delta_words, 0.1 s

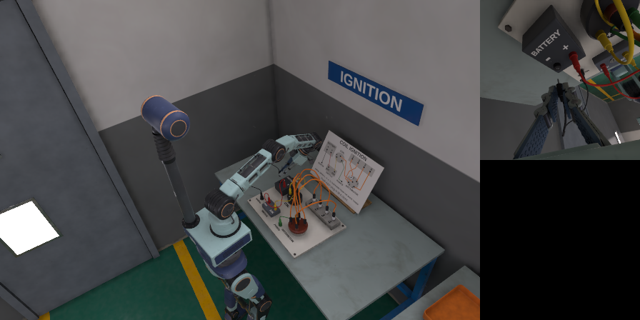R 62 1372 1466, -67 74 -3, 4 0 -100, 12. Base. Camera 1518, -9 65 76, 99 14 0

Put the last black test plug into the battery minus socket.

R right 1 down 17 near 4 cw 1 tipleft 2 close 11 B500500500
